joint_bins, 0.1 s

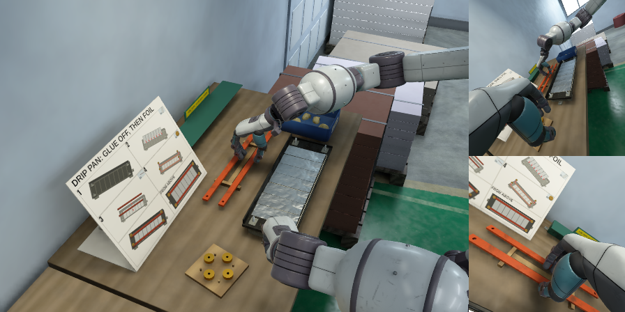R joints 87 16 -73 84 32 -81 66, 829 85 53, -1 -1 -100, 100 -3 -1, 32, tips 21 32 153, 30 84 154, 6 84 154. L joints 38 95 -28 101 135 -49 -66, 582 517 163, 10 -14 -99, -57 81 -17, 34, tips 21 -31 153, 30 -85 155, 6 -85 154. Torso joints 486. Base. Camera 425 1113 962, 31 -71 -64, -92 -40 0

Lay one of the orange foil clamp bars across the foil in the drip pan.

129 128 125 128 128 130 130 68 128 128 128 128 128 128 128 128 128 128 129 128 129 129 128 127 73 128 128 128 128 128 128 128 128 128 127 128 128 128
